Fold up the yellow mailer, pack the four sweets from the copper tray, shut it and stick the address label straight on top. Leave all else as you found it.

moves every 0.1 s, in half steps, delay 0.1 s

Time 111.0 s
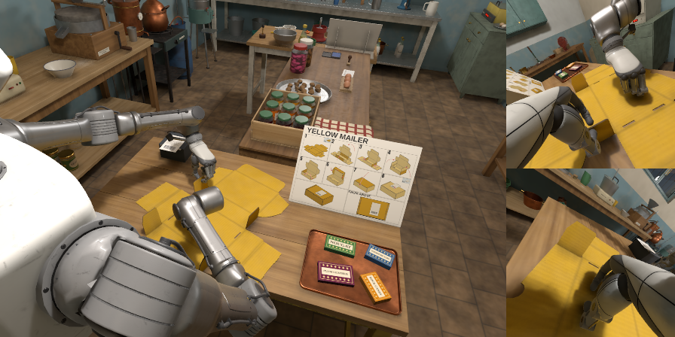C539 R456721431501600499432501573011t517531621i518569621m507547580r489543571e507674334 L462706478492598480421506560001t517463623i519438624m507453580r489457571e394630445

Ri498508504 L503506494504498504500t501494500i500505500
Ri498509504 L503506494504498504500t501495500i500504500
Rt499496502i498510504 L501506496503500503500t500495498i501505497
Rt499496502 L503506494503500503500t501486493i503515490m500500497r500499498
Ri498510505 L495502487511500497500t503477488i505522484r500500497
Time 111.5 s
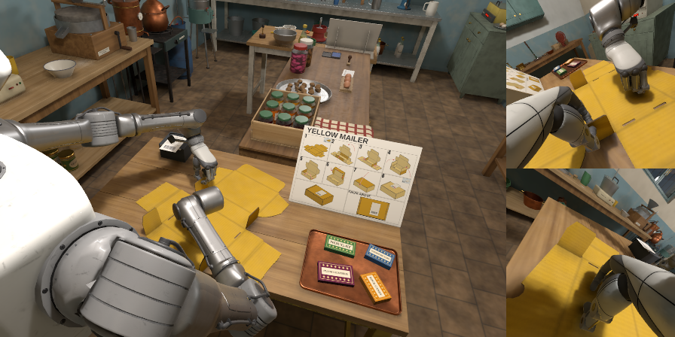C539 R456721431501600499432501573013t516529622i518570622m507547580r489543571e507674334 L462708477489598483420501560000t518457622i520443624m507453580r489457571e395630444

Ri498511505 L485494481518500489500t503475487i505523483m500500497r500500497e404510515
Rt499495502 L473490470522500482500t503475487i505523484m500500497r500500497
Ri497512504 L469492460526500478500t503475487m500500497r500500497
L466496455529500478500t503475487m500500497r500499497
Ri497512504 L464504451530502476500t503475487m500500497r500499497
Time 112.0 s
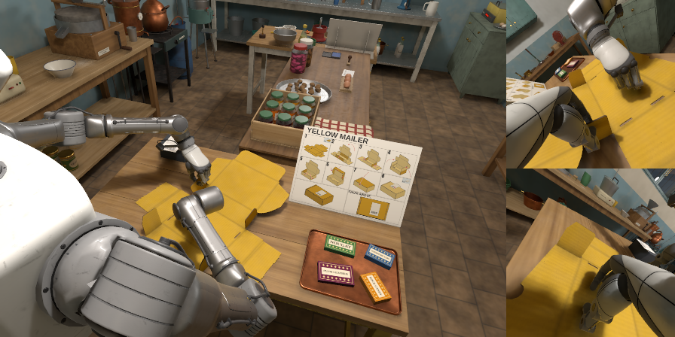C539 R456721431500600499432501573014t516528623i518571623m507547580r489543571e507674334 L459706473500600501420499560000t518457622i520444623m507453575r489457566e370632447

L464512451527502476500t503475487m500500497r500499497
Ri497511504 L466520452525504476500t503475487m500500497r500499497
Rt499497501i497511504 L469530457523506478500t503475487m500500497
R503510497 L470536462520506481500t503475487m500500497r500499498
R501494499t500498500 L473540467521506484500t503475488m500499498r500499499
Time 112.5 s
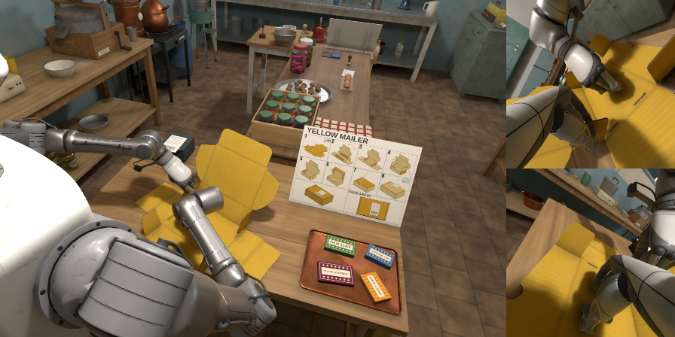C539 R456721431500600499431501573016t516527623i518573624m507547580r489543571e507674334 L451708462523593529421500562000t518457621i520444623m507453570r489455561e343638439

R506474497i498511504 L479542475519506485500t503475488m500499498r500499499
R523442483t500502499 L489532485511504491500t502475488
R543416466501500499500t501503499i501494497 L497518494t503475488
R552416447510498495500i502490496 L501510496t503475488
R550428434519496488500 Lt502475488
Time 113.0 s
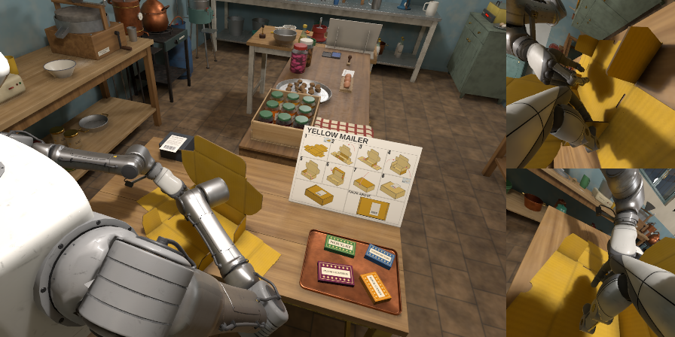C539 R460710427501600500432501573021t516527622i516582627m507547580r489543571e513672332 L447713459533586538423501564000t518457621i520444623m507452567r489454560e334644432

R539454425530496482500i501496499 Lt502475488
R531478420540494477500 Lt502475488
R526490418546492474500 Lt502475488
R524496418548492474500 Lt502475488
R525498420548494474500 Lt502475488
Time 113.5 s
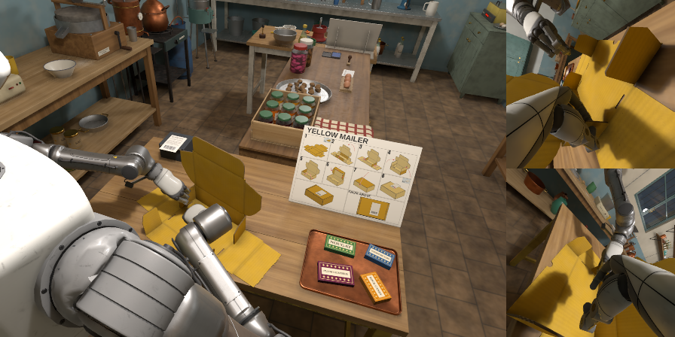C539 R472698407520591535427490568015t516529622i518573624m507547580r489543571e521674304 L448714459533586538423501564000t518457621i520444623m507452567r489454560e334644432

R525502423546494474500 L500504500t502475488
R519522438536494479500 Lt502475488
R511542459525496485500 Lt502475488
R506546479514498491500 Lt502475487
R501536493 Lt502475487
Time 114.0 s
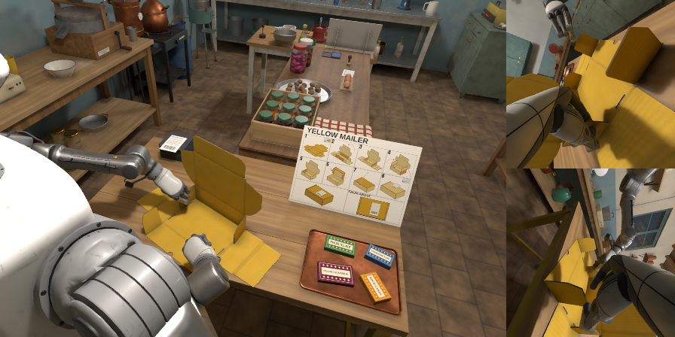C539 R478703392532571563422482560015t516529622i518573624m507547580r489543571e513674268 L448714459532586538423500564000t518457622i520444623m507452567r489454560e335644432

R500520497 Lt502475487
Lt502475488
Lt502475488
Lt502475488
R500500500 Lt502475487
Lt502475487
R500498500499500499500t500503500i500496500 Lt502475487
